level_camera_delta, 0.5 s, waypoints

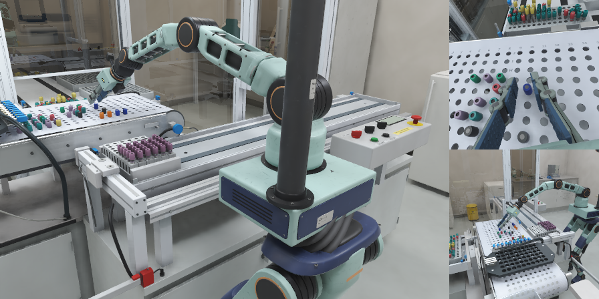R -488 365 1410, -64 61 47, 58 -1 81, 26. Base. Camera 472, 1 37 93, 100 -2 0

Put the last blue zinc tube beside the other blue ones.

R501515501500500500500 B500500500
